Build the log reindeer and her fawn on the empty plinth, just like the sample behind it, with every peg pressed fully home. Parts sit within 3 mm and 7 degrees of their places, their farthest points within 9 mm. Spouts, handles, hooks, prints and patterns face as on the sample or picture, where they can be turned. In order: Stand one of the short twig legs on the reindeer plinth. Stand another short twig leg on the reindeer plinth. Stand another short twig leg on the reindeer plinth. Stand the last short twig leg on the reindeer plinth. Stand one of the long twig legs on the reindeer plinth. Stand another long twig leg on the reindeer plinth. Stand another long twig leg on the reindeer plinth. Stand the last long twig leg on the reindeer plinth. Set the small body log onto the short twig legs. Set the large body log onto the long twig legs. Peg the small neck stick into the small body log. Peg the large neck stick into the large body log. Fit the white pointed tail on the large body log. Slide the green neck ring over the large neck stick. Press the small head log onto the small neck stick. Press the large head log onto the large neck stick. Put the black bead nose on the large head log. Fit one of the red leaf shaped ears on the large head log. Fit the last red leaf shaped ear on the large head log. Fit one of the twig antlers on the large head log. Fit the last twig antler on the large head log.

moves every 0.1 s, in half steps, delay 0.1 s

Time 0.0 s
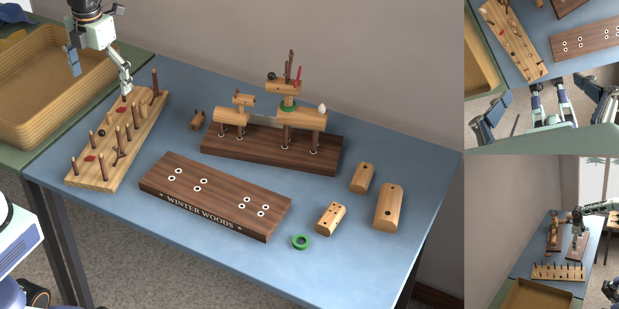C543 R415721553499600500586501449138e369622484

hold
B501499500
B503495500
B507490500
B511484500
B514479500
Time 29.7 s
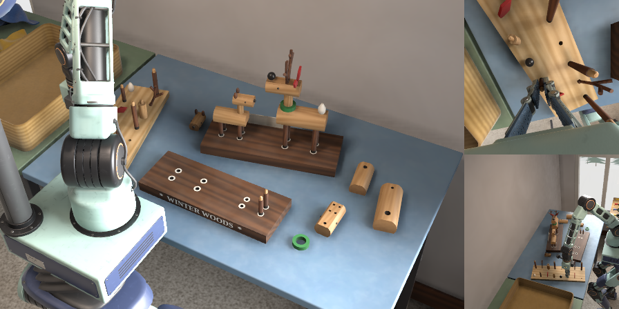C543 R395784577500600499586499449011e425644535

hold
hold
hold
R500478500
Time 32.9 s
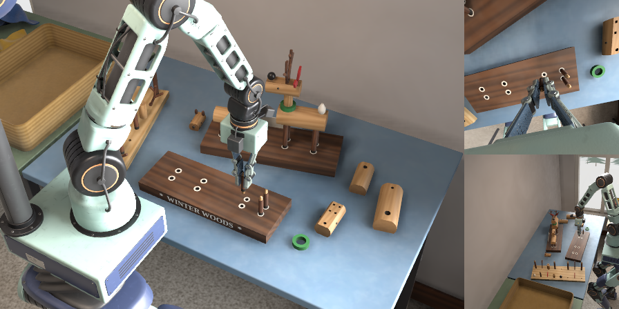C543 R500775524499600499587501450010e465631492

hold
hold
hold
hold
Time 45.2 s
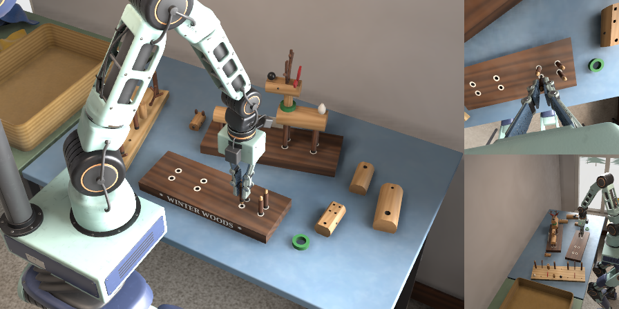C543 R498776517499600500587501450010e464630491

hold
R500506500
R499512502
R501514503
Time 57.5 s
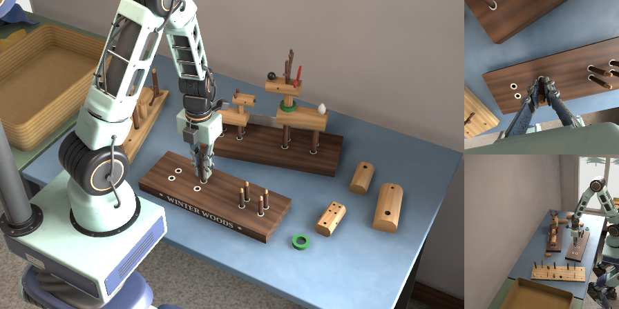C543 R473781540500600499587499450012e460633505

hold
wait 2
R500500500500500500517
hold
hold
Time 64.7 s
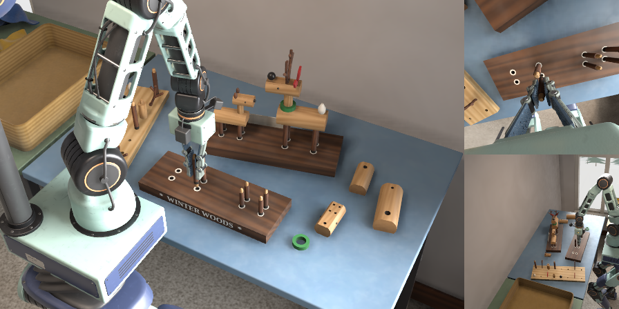C543 R469774533499600499587500450012e456627494

R502512501
R500512500
R500510500
R500510500
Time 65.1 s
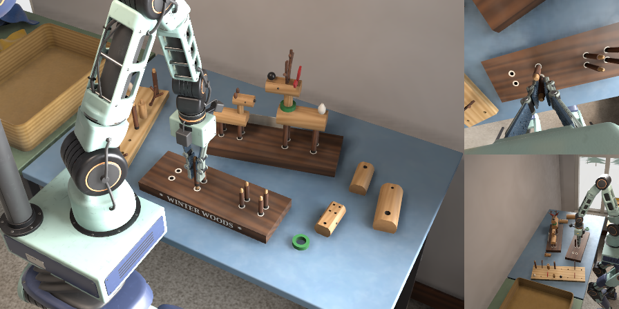C543 R469777533499600499587500450012e458629497

hold
R500502500
hold
hold
R500508500
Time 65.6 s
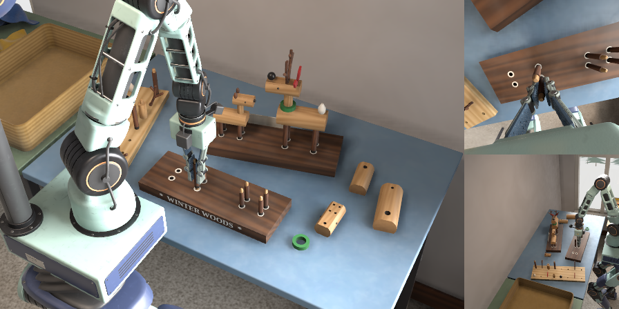C543 R469778533499600499587500450012e459629498

R500514500
R500516500
R500514500
R500516500
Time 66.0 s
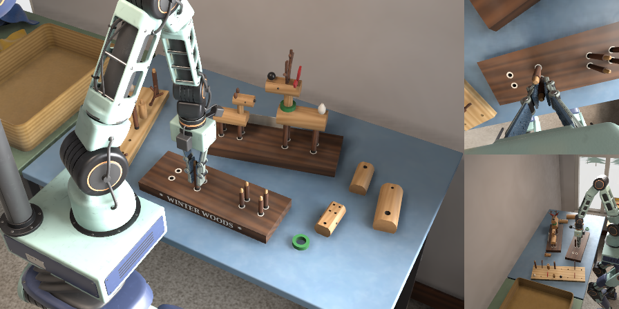C543 R469780533499600499587500450012e460630500

R500520500
hold
hold
hold
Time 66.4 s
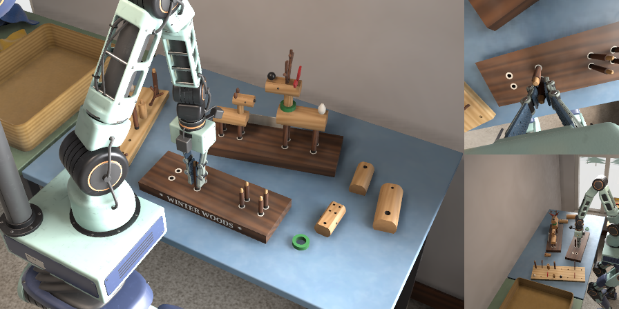C543 R469782533500600499587500450012e460631501

R500506500
R500502500
R500500500
R500498500
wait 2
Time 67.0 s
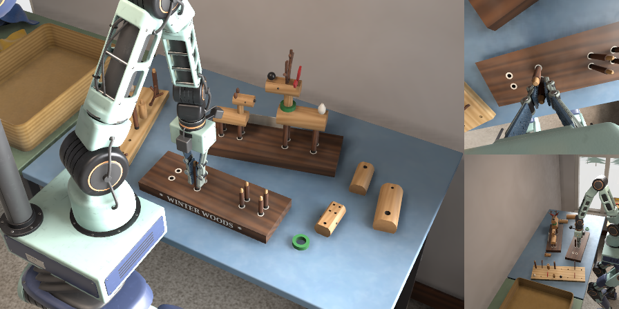C543 R469782533499600499587500450012e460631501

hold
R500500500500500500517
hold
hold
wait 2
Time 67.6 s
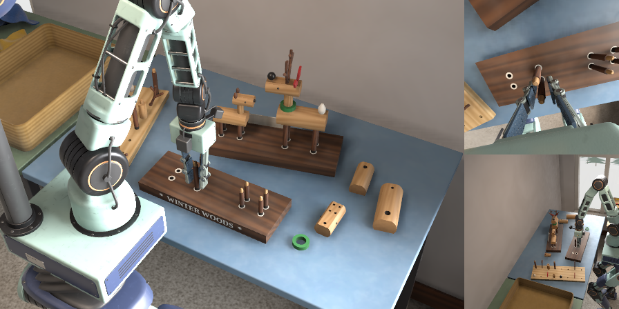C543 R469782533499600499587500450030e460631501

hold
R501480498
R501454498
R501428498
R499414502
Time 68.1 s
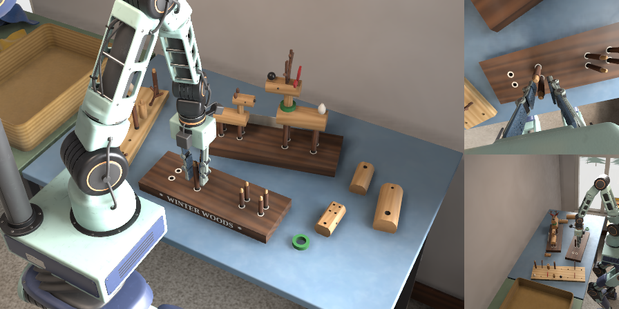C543 R469777533500600499587500450030e457628497

R495414511
R486424522
R469436544
R455450563500502500500
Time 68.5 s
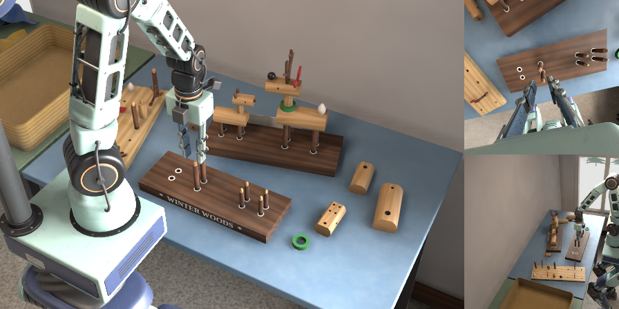C543 R468759535500600500587500450030e442622486

R446466577
R444480580
R443490582
R440496585
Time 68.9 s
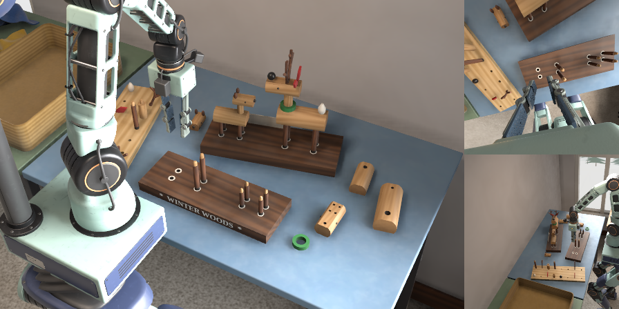C543 R457751550500600499586499449030e439622488

R442502584
R443506582
R442510584e531530567
R442514584
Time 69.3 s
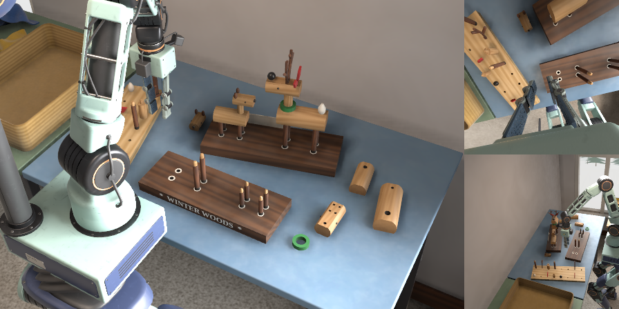C543 R444751568500600499586499449030e446626501

R443518582
R443522578
R445528574
R450534570
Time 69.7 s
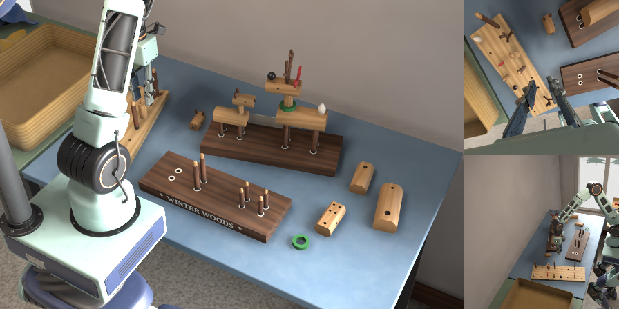C543 R431754586500600498586499450030e449634517

R464536553
R477532533
R490518515
R498506503
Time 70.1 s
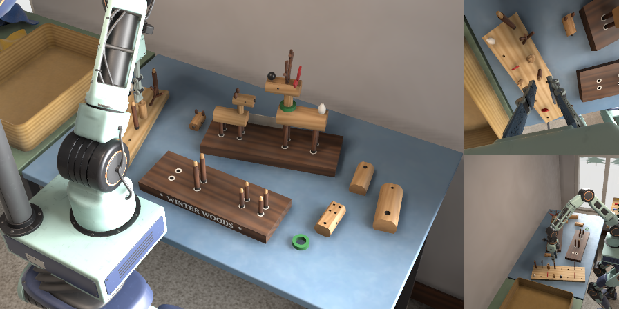C543 R423762597500600498586499450030e447642530

hold
hold
R500524500
R500550500
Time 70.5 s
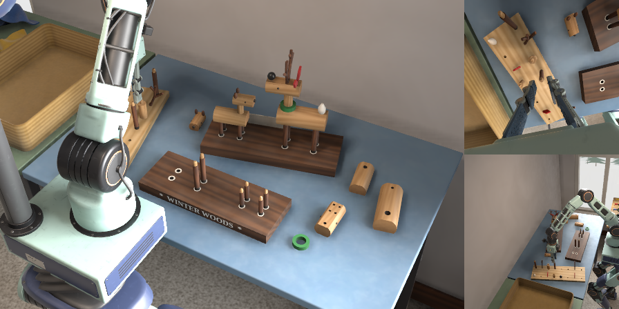C543 R422762598500600499586500450030e447643530

R502572501e507534533
R503580499e507540538
R501568498e504532531
R498544499
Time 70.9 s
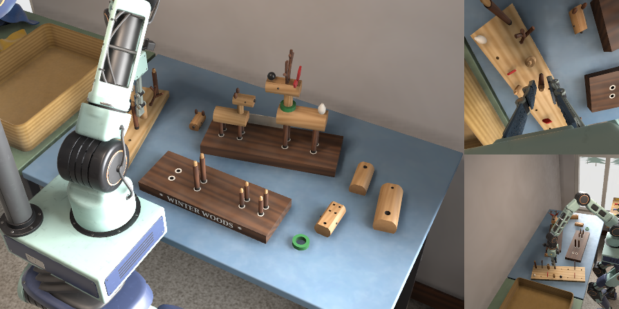C543 R423776598500600499586499450030e448649537

R500520500
R500506500
hold
R500500500500500500470
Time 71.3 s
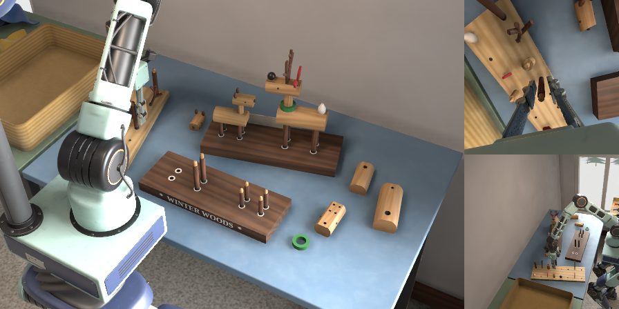C543 R423783598500600499586500450030e448652540

hold
hold
hold
hold
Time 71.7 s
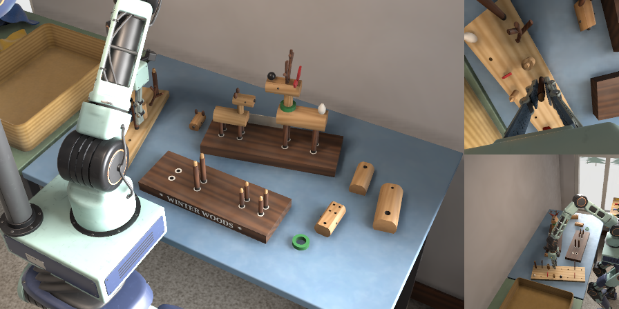C543 R423783598500600499586500450013e448652540

hold
hold
hold
R500480500
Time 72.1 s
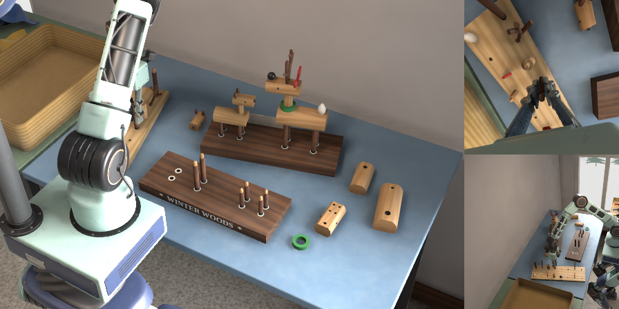C543 R423783598500600499586500450012e448652540

R501460498
R509450487
R518452471
R533458452
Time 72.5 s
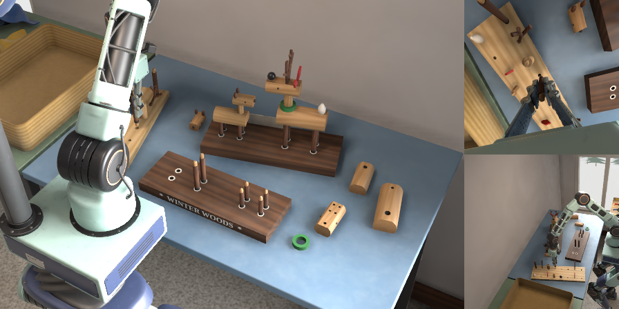C543 R424774596500600499586500450012e448648536

R545468434
R553480425
R555486421
R552492422
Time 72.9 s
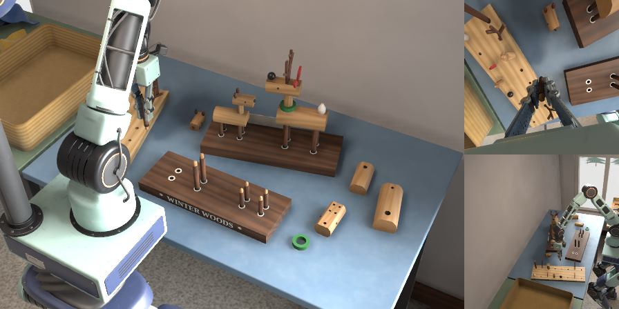C543 R434768581500600500586500450012e451638523

R555498419e513474442
R556502420e514478445
R556506420e511482450
R551514424
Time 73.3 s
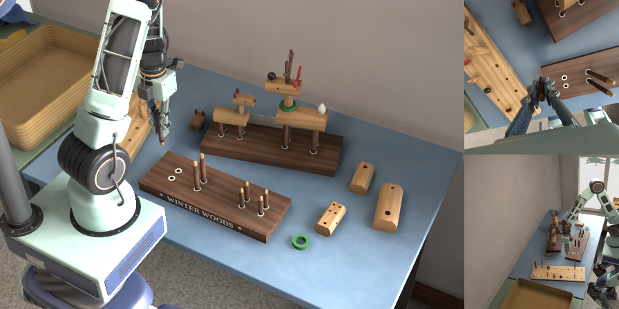C543 R446768564500600500586500449012e453632510

R548522429498498499500
R535528449
R521528471
R509518487
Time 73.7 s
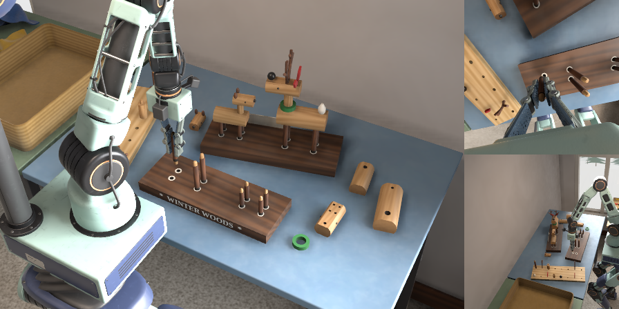C543 R455773551500600499587500450012e456630503

hold
R500500500
hold
hold
R500506500
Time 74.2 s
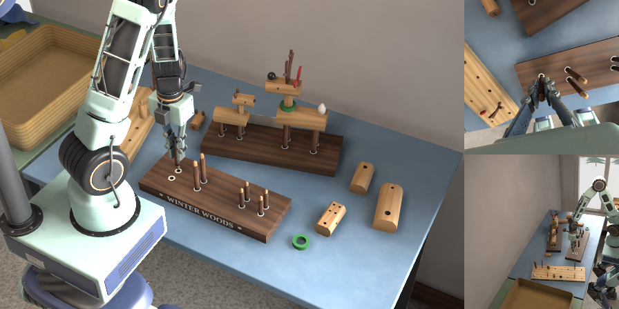C543 R456774550500600499587499450012e457631504

R500512500
R500514500
R500512500
R500510500
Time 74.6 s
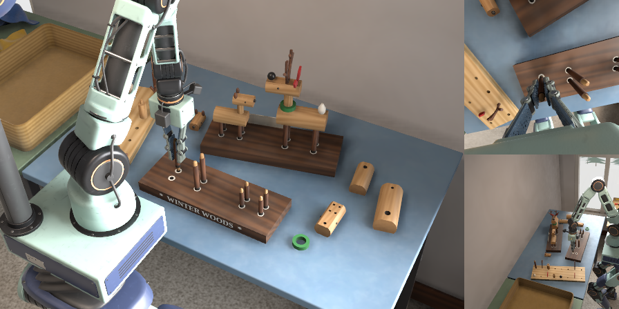C543 R456777550500600499587499450012e457632506

R500508500
R500506500
hold
hold
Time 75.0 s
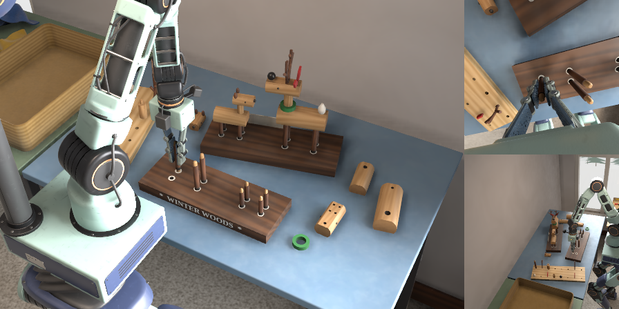C543 R456778550500600499587499450012e458632507

hold
R500506500
R500514500
R500518500
R500514500
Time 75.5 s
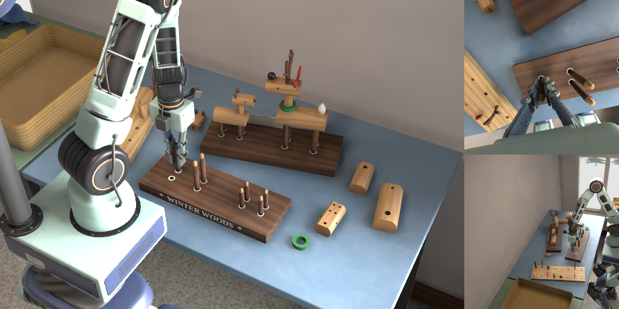C543 R456780550500600499587499450012e459633509

R500516500
R500520500
hold
hold
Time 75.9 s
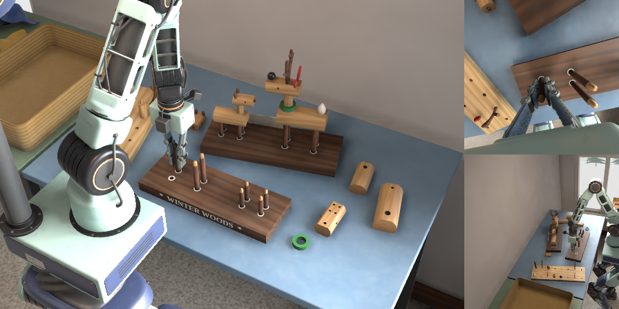C543 R456781550500600499587499450013e459634510

hold
R500506500
R500502500
R500500500
R500498500
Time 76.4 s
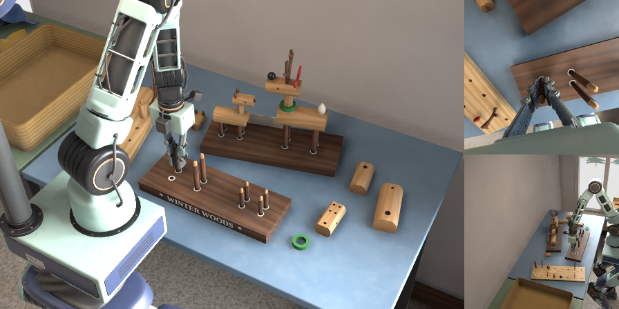C543 R456781550500600499587499450012e459634510

hold
R500496500
hold
hold
R500498500
R500500500498500499517
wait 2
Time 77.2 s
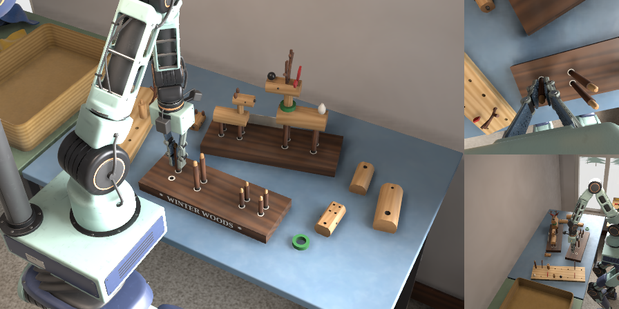C543 R456781550501600499587499450015e458634510

hold
hold
hold
R500476500
R500448500
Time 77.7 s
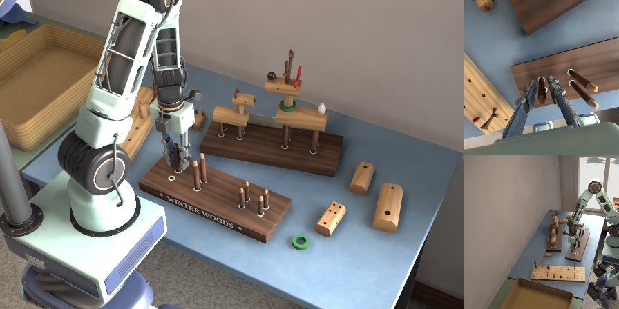C543 R456781550501600498587499450030e458634511

R501422498
R501408503
R497410519
R490422541
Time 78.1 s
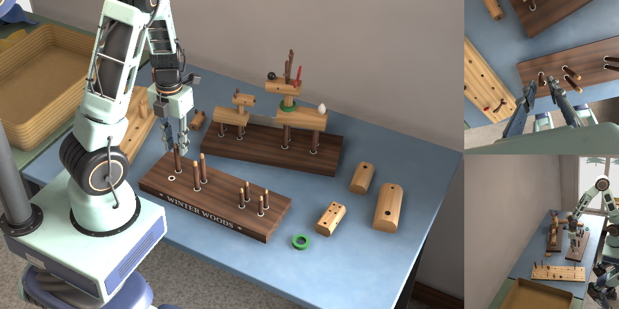C543 R456766550501600499587499450030e452627498

R483440570e500502504
R478456590
R475472603
R473484609502502501500
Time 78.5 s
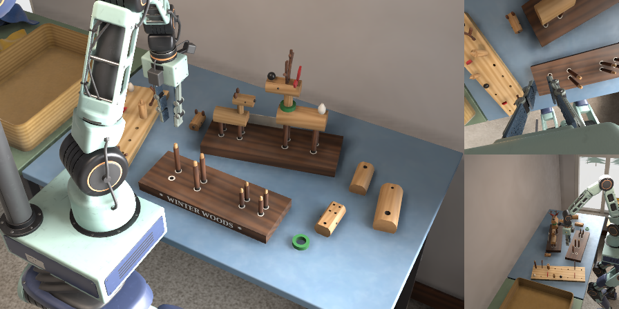C543 R453752563501600498587499450030e449626498

R473494609
R474498604
R474504604
R475508605
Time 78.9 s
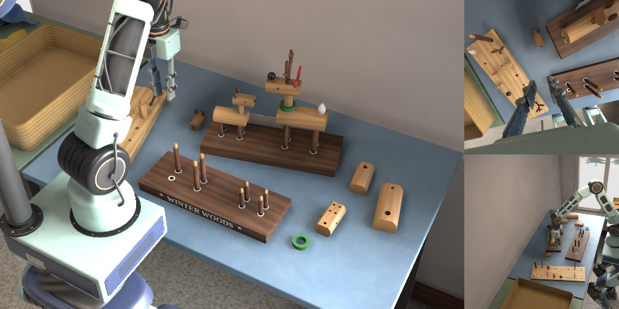C543 R446750587500600498586499450030e455634514

R474510607
R474514604e500562578
R474518604
R475522603
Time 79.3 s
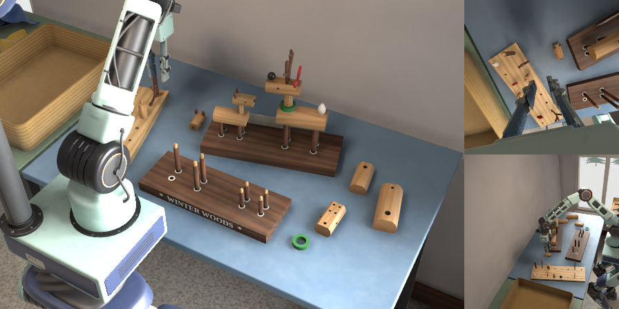C543 R440752610500600498587499450030e455647532

R474528600
R477534595
R485536571
R490532546
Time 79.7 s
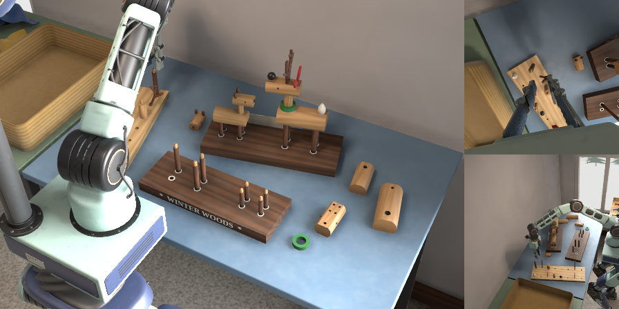C543 R435758631500600498587499450030e449665549

R495520523
hold
hold
hold
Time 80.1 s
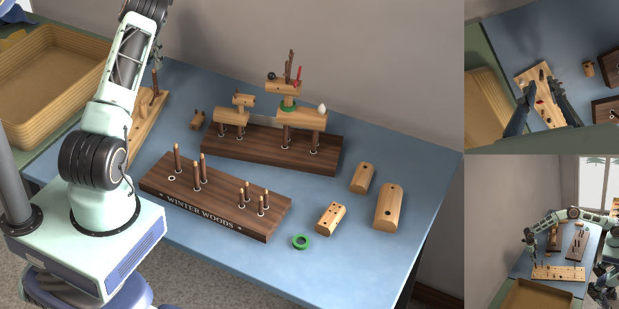C543 R433762637500600499587499450030e446673554

hold
R502524501
R502550501
R502574501
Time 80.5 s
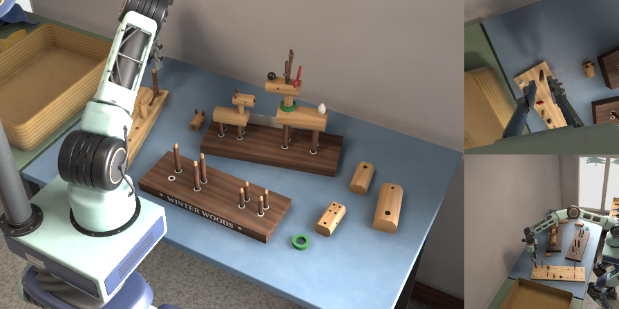C543 R433764638500600499587500450030e446673554

R500580500502502501500
R498566499
R500542500
R500520500
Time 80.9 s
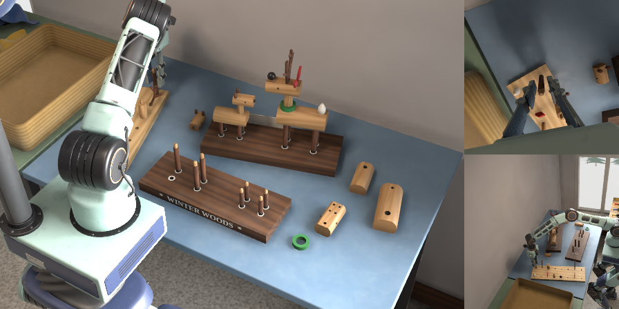C543 R433779638499600499586500449030e447680557

R500508500
hold
R500498500500500500470
hold
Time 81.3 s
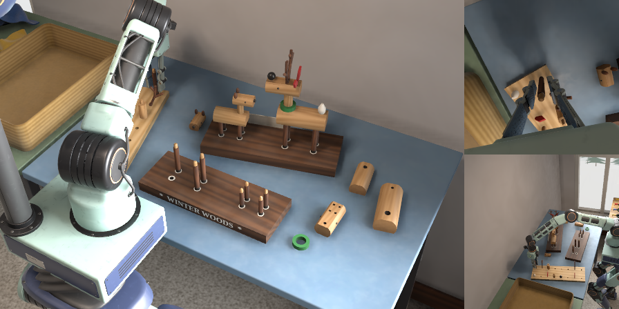C543 R433782638499600500586500449030e447681557

hold
hold
hold
hold
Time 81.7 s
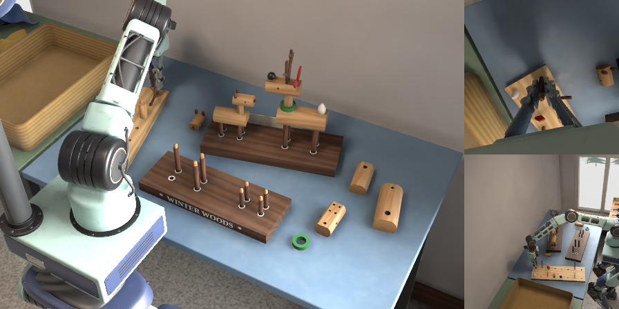C543 R433782638499600500586500449013e447681557

hold
hold
R500478500e506492494
R500454500e505480492
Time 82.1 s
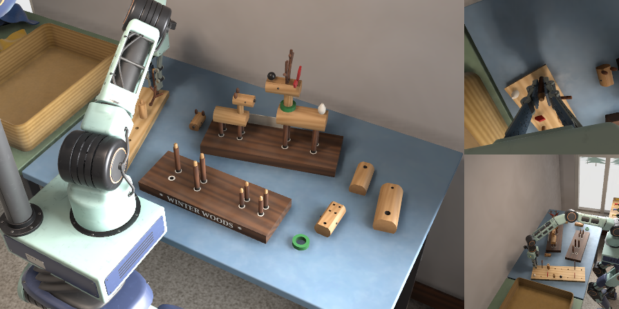C543 R433782638499600500586500449012e447681557

R500426496e503464485
R499412487
R497412465
R495420442
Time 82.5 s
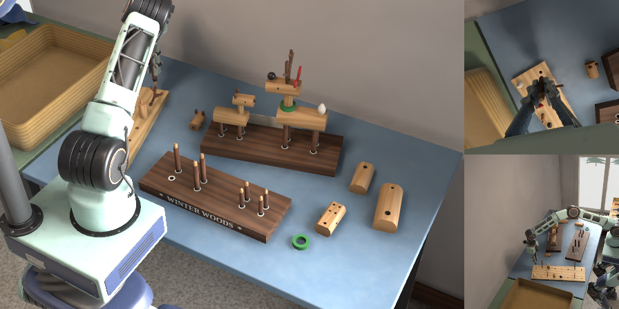C543 R433765636500600500586500449012e448673553

R495434423
R497446412
R499462405497498501500
R501472403e513432428
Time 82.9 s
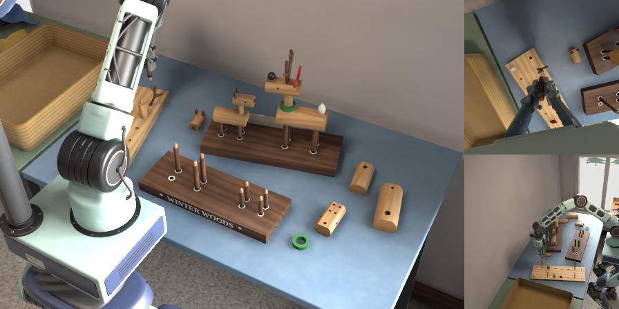C543 R433752619500600501586500449012e450653540

R505480399e511438424
R508484398
R512490396
R516496397
